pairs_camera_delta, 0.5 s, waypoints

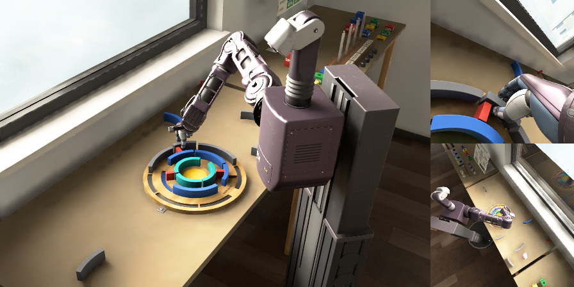R -120 2 1760, -5 82 57, -34 -55 76, 9, tips 13 28 104, 20 49 106, 5 50 105, -8 34 53, -16 30 49. Base. Camera 1847, 3 -82 -56

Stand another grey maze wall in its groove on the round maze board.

position x=+0 y=+8 z=+5 grip=-9 thumb thumb_x=+0 thumb_y=-1 thumb_z=+0 index index_x=+0 index_y=-1 index_z=+0 middle middle_x=+0 middle_y=-1 middle_z=+0 ring ring_x=+0 ring_y=+0 ring_z=-1 little little_x=+1 little_y=+0 little_z=+0 | base forward=+0 left=+0 turn_left=+0.0
